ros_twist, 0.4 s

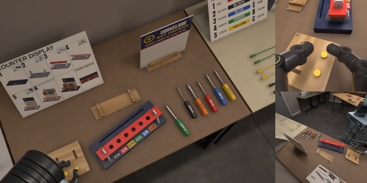R 343 433 908, 78 -30 -55, -44 -88 -15, 23, tips 0 -26 175, 30 119 162, 0 20 177, -30 123 158. Base. Camera 207 113 2275, 38 11 -92, 30 -95 1

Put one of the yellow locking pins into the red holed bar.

twist: {linear: {x: -0.026, y: 0.002, z: -0.065}, angular: {x: -0.34, y: -0.06, z: 0.21}}
gripper: {position: 0.030}
thumb: {thumb_x: 0.000, thumb_y: 0.000, thumb_z: 0.000}
index: {index_x: 0.000, index_y: -0.007, index_z: 0.006}
middle: {middle_x: 0.000, middle_y: 0.000, middle_z: 0.000}
ring: {ring_x: 0.000, ring_y: 0.000, ring_z: 0.000}
cmd_vel: {linear: {x: 0.000, y: 0.000}, angular: {z: 0.000}}
